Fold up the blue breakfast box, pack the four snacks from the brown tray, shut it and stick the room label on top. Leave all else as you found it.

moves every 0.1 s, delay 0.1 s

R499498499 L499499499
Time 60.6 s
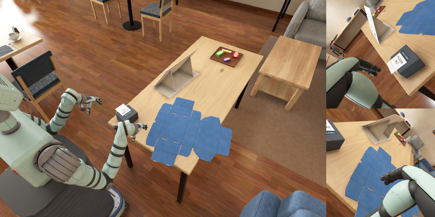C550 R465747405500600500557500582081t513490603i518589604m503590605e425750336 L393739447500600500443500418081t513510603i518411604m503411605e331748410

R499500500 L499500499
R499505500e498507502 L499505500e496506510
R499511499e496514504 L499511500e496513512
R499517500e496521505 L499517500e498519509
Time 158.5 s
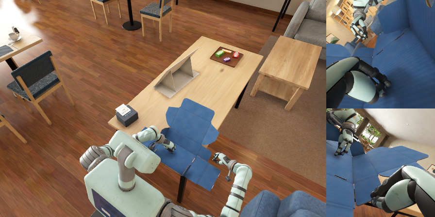C550 R579789387461587530464456582000t511533604i519540605m503541605e570776297 L512799405518598496404518521000t513456598i521455606m504465599e416787400

R492524529498504505500
R472519517504502508500
R465509500505501507500
R473495484
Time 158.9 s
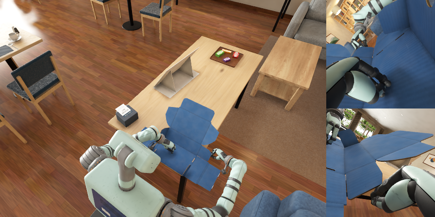C550 R571798396453583532473453584000t511533604i519540605m503541605e564781301 L512799405518598496404518522000t513456598i521455606m504465599e416787400

R480487477
R480487478
R476487483
R472488491
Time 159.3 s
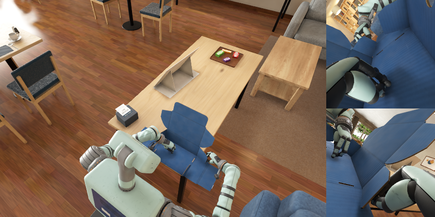C550 R562793387454583532473452584000t512533604i519540605m503541605e562784290 L512799405518598496404518521000t513456598i521455606m504465599e416787400

R470489500
R470490509e491506508
R473493517
R478497524
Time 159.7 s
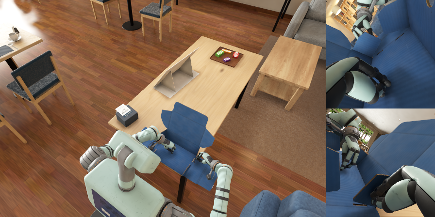C550 R550789389453582532473452584000t511533604i518540605m503541605e559787291 L512799405518598496404518521000t513456598i521455606m504465599e416786400

R483501527
R487506529
R492507523
R497503511
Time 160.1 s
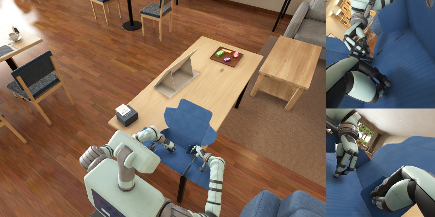C550 R544791401453582532473452583000t512533604i519540605m503540605e556787302 L512799405518598496404518521000t513456598i521455606m504465599e416786400

hold
Rt501504499i499500500
Li501500500
hold
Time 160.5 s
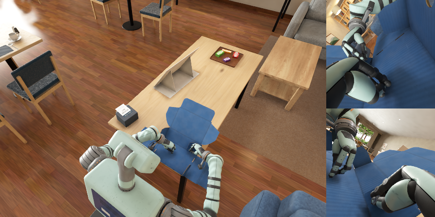C550 R543792402453582532473452583000t512534604i518541605m503540605e556787302 L512799405518598496404518521000t513456598i522455606m504465599e416786400

R502491493i500499499
R505476480i500498499
R507468474501501502500
R509469479501502505500e511495486
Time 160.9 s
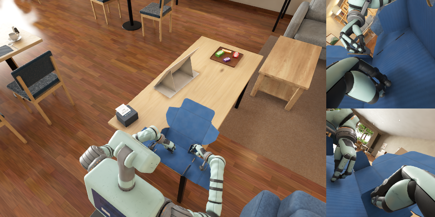C550 R546781394452581534475451583000t511533604i518540605m503541605e560785296 L512799405518598496404518521000t513456598i522455606m504465599e416786400

R512474489500504509500e506497493
R514479500500507513500
R513483505500509516500t501499500i501505501m500504501
R511486505499510516500t500482503i502522504m499519504 Li500500501
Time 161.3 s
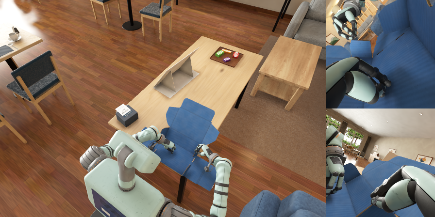C550 R551773394441570539495448585000t511532604i518541605m503543606e562784294 L512799405518598496404518521000t513456598i522455606m504465599e416787400

R506491502497509515500t500462501i504541502m499536503
R500497500495508515500t501461499i501545499m500542499
R496501499494508516500t501471496i499531496
R494503498494508516500i498517496m501516497
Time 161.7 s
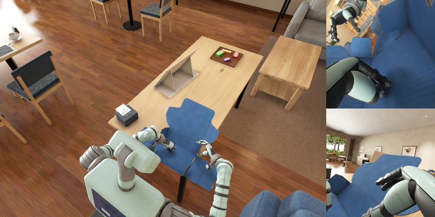C550 R551771394432559542515455588076t512494605i520582607m503584607e560786292 L512799405518598496404518521000t513456598i522455606m504466599e416787400

R494503498494507515500t500494498
R495503498493507515500t501499499i499505498
R495503499493507515500t501500500
R494503499494507515500e490507495
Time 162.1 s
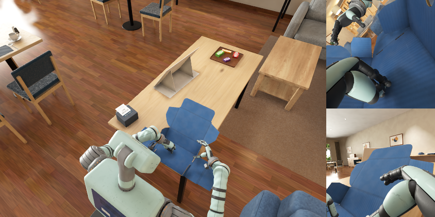C550 R549773394424547545534470589081t513489603i518587605m503589606e557788288 L512799405518598496404518521000t513456598i522456606m504466599e416787400

R494503498494507515500e489508495 Li501499500
R494503498493507515500i500503499e490506494
R494503498493507516500e491506494
R494502498494507516500 Li501498500
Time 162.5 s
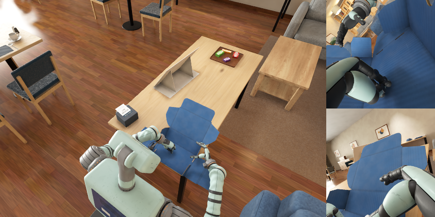C550 R546774393419530551551491586081t513489603i518588605m503589606e553791285 L512799405518598496404518521000t513456598i522456606m504466599e416787400

R495501498495506512500
Lt494506501
R499499500
hold
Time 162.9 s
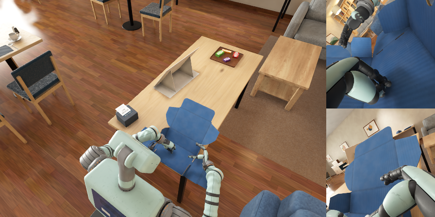C550 R545774393419526553554498584081t513489603i518589604m503589606e551792284 L512799405518598496404518521000t513457597i522456606m504466599e416787400

Lt494506502
hold
Li502497501
Rt500498499i500504498m500502499
Rt500491496i500512494m500508496 L499507499
Rt499484491i500517490m500515491
Rt498483488i500518488m500516489
Rt499489491i500513490m500510492
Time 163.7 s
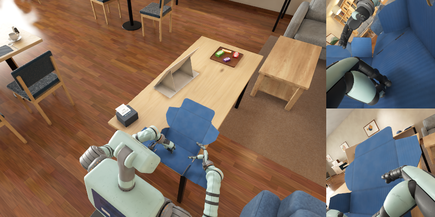C550 R545774393419526553554498584081t513478598i518599600m503600600e551792284 L512799405518598496404518521000t513457597i522455606m504466599e416787400

Rt501495495i500509492m500508493
Rt501497497i500507493
Ri500505495
Ri500504495
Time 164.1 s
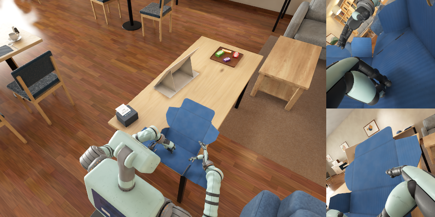C550 R545774393419526553554498584081t513469590i517609593m503610591e551792284 L512799405518598496404518521000t513457597i522455606m504466599e416787400

Ri500504495 Li501498500
Ri500503496
Ri501503496
Ri501502496
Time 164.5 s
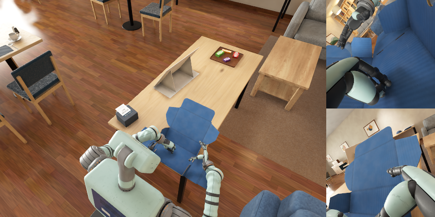C550 R545774393419526553554498584081t513469589i517610592m503611591e551792284 L512799405518598496404518521000t513457597i522455606m504466599e416787400

hold
Ri500501497
Ri500499500
R499505498497500502500
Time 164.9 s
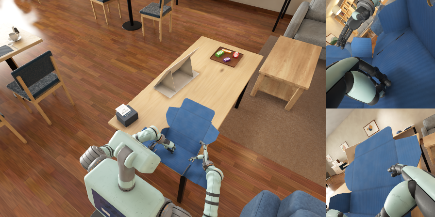C550 R545775393419526553554499584081t513469589i518611589m503611591e551792284 L512799405518598496404518521000t513457597i522455606m504466599e416787400

R497512496493501505500 Li500499501
R495510493493501505500
R493503489 Li500499500
R491499487498500501500
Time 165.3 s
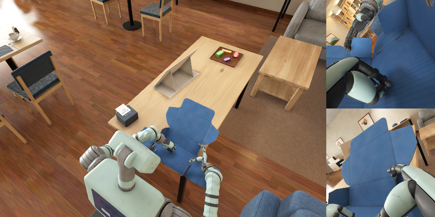C550 R543778389418525552555508583081t513469589i518610590m504611590e550793280 L512799405518598496404518521000t513457597i522455606m504466599e416787400

R490499487498500502500
R491500487497500502500
R491501487496499502500m497499501e495501489
R491503488498499501500e492502489 Li500500501
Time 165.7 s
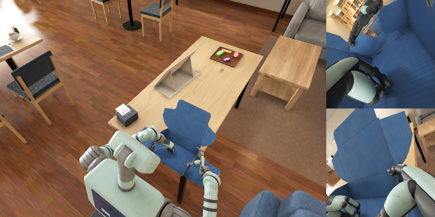C550 R539778383418526551555512583081t513469589i518610590m507612590e548793275 L512799405518598496404518521000t513457597i522455606m504466599e416787400

R491507488501500500500t500501501i500498501m495498502
R493508492504500498500t500502501i500497502m496498501
R498508497507500495500t500505503i499496503m496497501
R501507501507500496500t500509506i499493504m496496502
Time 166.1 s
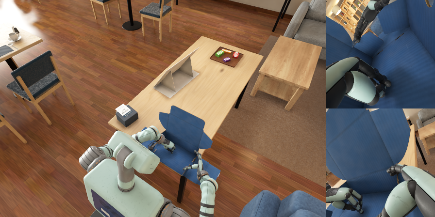C550 R537780380420526554556501583081t516472591i518607592m507609591e543795270 L512799405518598496404518521000t513457597i521455606m504466599e416786400

R502505502505500500500t499514509i499490506m497494503
R502503502504501502500t497518510i500487506m497493504
R502503502504501502500t496516508i500489505m497493504 L499507500500500501500i501499500
R501503503505501502500t496515505i500490503m497493503 L495493501498497498500t494510503i501495501m498487507
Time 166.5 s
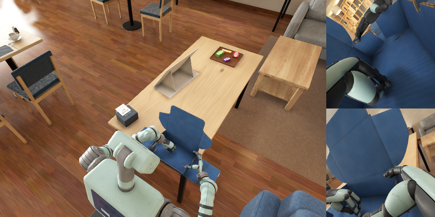C550 R538781381420522556557496582081t519489602i517594599m507603595e540796270 L512799405518598496404519521000t513457597i522455606m504466599e416786400

R499502504505501502500t496512503i500492503m497494503 L490474501496493493500t494527505i502481502m498470508e489503497
R497502504504500502500t495509502i500494503m496494503 L487462502494491490500t493544504i501468500m498455506e486502496
R495502504504499502500t495504500m496496503 L484464504493490490500t496541502i500470499m500461501e484501496
R494502505504499502500t495496499i500502501 L481470506491489490500t501525499i499480497m501478498e481503493
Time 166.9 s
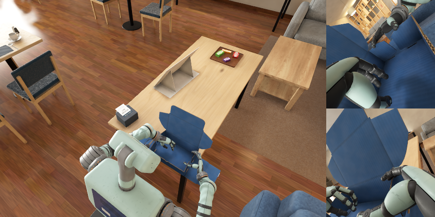C550 R537781383420516557557492582075t518503605i517586602m507596598e537797272 L507786406531595491406532507055t507494603i523426608m502426606e410787399

R494503506504499502500t495488497i500506499m497501502 L480476507490489490500t502513499i497491498m501490498e480505489
R495502505506499505500t495485496i500508497m497502500 L480478508489489490500t503505500i496497499
R495502503507499510500t494485495i500508497m497503500 L480479508489488490500t502502501i497495499m501499500
R495502502506499509500t494486495i500507497m498503499 L480480507489488490500t502500501
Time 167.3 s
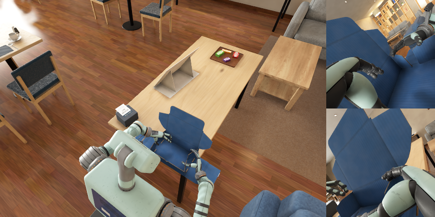C550 R535781385418504557556489582081t520493603i517594600m506598599e532799274 L499776410548586483412545484075t510506603i519419607m503416604e401789394

R495502502t493488495 L480480507489489491500
R495503502501500501500i500503499 L478483507489489491500t501500501i499498500e485506483
R495503502t492492496i500502499m498500500 L476489507488489492500t501500501e484507478
R496503501 L473495507486490492500i499501500e481505476
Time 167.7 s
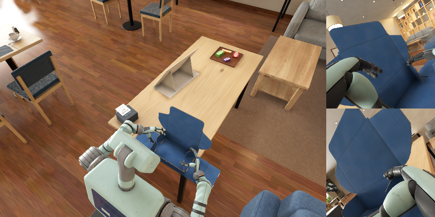C550 R533781387418500557557490582081t523485599i517599598m506601598e530800276 L489769413562576478423551461077t511506604i518416606m504417605e393792386

Ri500501499 L471499507486491493500t501499501m500500501e479504474
Rt490495498 L470501507486492493500e480503474
L471502507485492493500i500500499e482501474
Rt490495498 L471503507485492493500e483500474
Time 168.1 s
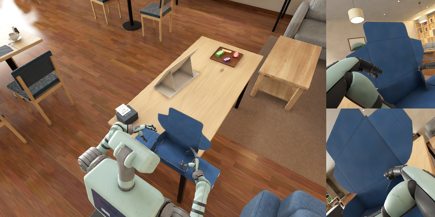C550 R532781387418500557557490582081t523483599i518600597m506602598e530800276 L475769417574560471437547438075t512505605i518417606m504417606e384793375

L470502507486492494500e484499475
L470504505486492494500
Rm498500500 L470507502485492494500
L468513494486493494500
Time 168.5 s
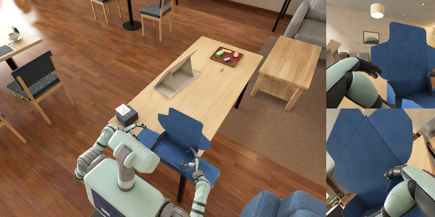C550 R532781387418500557557490582081t523483598i518600597m506602597e530800276 L461771419583546468450536421075t512505605i518417605m504417606e376792362

L466521485487495495500e488496453
Ri500501500 L465525480488496495500e491494450
L465526479488496495500e493491453
L467527481487497496500e495490459
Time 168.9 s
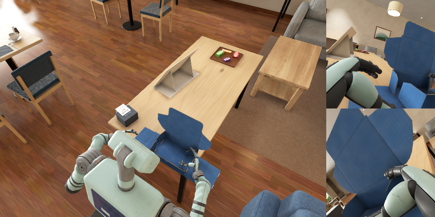C550 R532781387418500557557490582081t523483598i518601597m506603597e530800276 L445782411589533467459523412075t512505605i518417605m504417606e371789340

L470528483486498496500
L481531489485498496500
L494535496484499496500
L501537501483500496500
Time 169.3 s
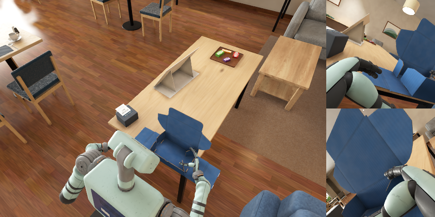C550 R532781387418500557557490582081t523483598i518601597m506603597e530800276 L438797407591518463462504408075t512505605i518417605m504417606e371786331

L502537502482499497500
L502525501487499498500
L501509499
L500500499
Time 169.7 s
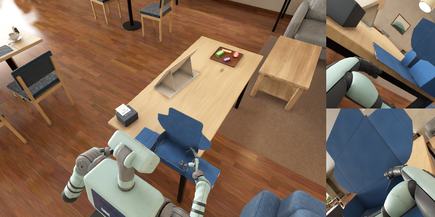C550 R532781387418500557557490582081t523483598i518601597m506603597e530800276 L439806408592510462463491408075t512505605i518417605m504417606e373788333

hold
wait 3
L501498499
hold
L501499499
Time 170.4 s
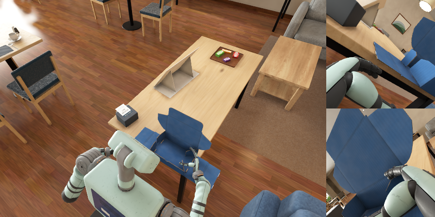C550 R532781387418500557557490582081t523483598i518601597m506603597e530800276 L439806408592510462463491408075t512505605i518417605m504417606e373788333

hold
hold
L508499509e506506510
L516498518e509510519
L516493517501500500500e506508518
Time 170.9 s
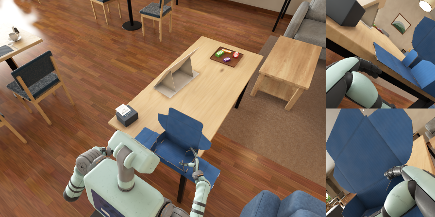C550 R532781387418500557557490582081t523483598i518601597m506603597e530800276 L442806412592510462463491408075t512505605i518417605m504417606e375790337

L512487512503501499500
L506479505505501498500
L503473500506500498500
L504474498510501499500
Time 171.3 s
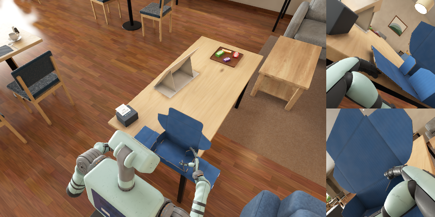C550 R532781387418500557557490582081t523483598i518601597m506603597e530800276 L446798415592511462462498408075t512505605i518417605m504417606e375791341

L505477498513502500500
L507479499514502501500i500500501
L508481499516503501500
L508482498516503501500
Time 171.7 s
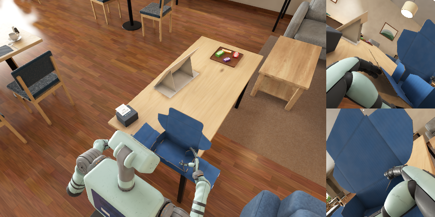C550 R532781387418500557557490582081t523483598i518601597m506603597e530800276 L448789415590520462458518411075t512505605i517417606m504417606e376792343

L508482498515502500500
L505488499509501500500
Li501499499
hold
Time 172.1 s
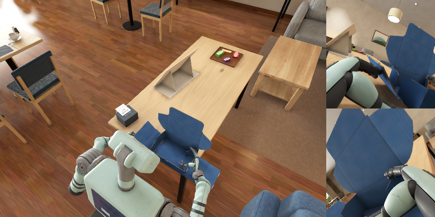C550 R532781387418500557557490582081t523482598i518601597m506603597e530800276 L450785415589526463456530415075t512505605i517418606m504417606e377792344

hold
L505495498507503499500e507504504
L510491497514506499500e511506508
L511489497516507499500i501498500e509505511
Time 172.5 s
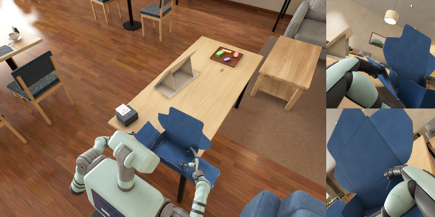C550 R532781387418500557557490582081t523482598i518601597m506603597e530800276 L452783414588529462453539421075t512505605i517417605m504417606e379794346

L511489496515506499500e508505511
L511490496515506499500i501499500
L511490497516507499500
L511489497516507499500
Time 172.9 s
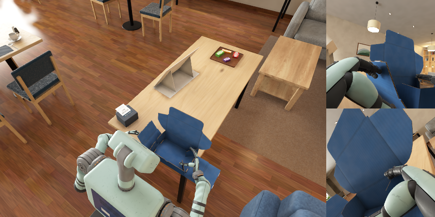C550 R532781387418500557557490582081t523482598i518601597m506603597e530800276 L457779413584538462446559440075t512505605i518417605m504417606e383796351

L511490497516506499500
L512491497515507499500
L514492498514508498500
L515494499514509498500i501499499
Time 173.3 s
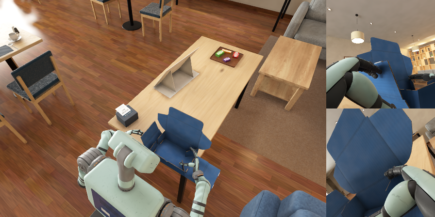C550 R532781387418500557557490582081t523482598i518601597m506603597e530800276 L463776412581544462443572461075t512505605i518417605m504417606e386797358

L516495499514509498500
L516495499514509498500
L517494499513509498500i500499500
L517494499513509498500e516501520
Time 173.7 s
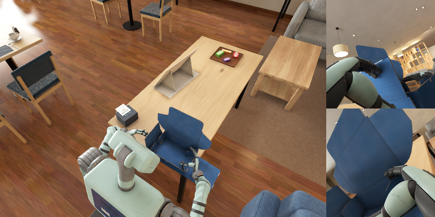C550 R532781387418500557557490582081t523482598i518601597m506603597e530800276 L470775412577549460442580485076t512505605i519416605m504417606e391797367

L516495498514509497500
L516495499514509497500i499500500
Rt490499500i500497501m497496502 L516495500513510498500
R501502498t491503502i500495503m497495503 L520498503511510499500
